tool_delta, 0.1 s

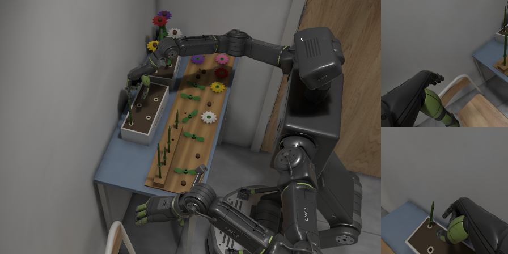R -137 1300 1128, -6 91 -41, -100 -5 4, 17, tips 15 24 124, 15 69 126, 7 44 74, -10 41 66, -21 39 60. L -21 1183 567, 0 100 0, 97 0 -25, 96, tips 15 12 123, 21 -106 124, 4 -106 125, -13 -107 122, -28 -104 102. Base. Camera 2254, 4 80 60, 100 -5 0

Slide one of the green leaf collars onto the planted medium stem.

R476472503493500517501t500500500i500500500m500500499r500500500l500500500 L501500500 B500500500
